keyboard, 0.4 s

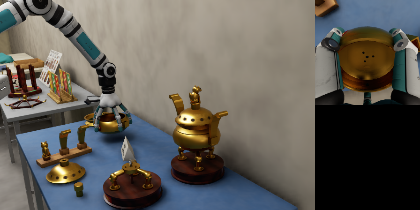R -242 516 1504, 0 100 0, 64 0 77, 158, tips 0 -90 145, 83 -28 146, 51 69 147, -51 70 147, -84 -27 146. Base. Camera 587, -2 28 96, 100 6 0

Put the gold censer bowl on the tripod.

> d23 r43 s84 x14
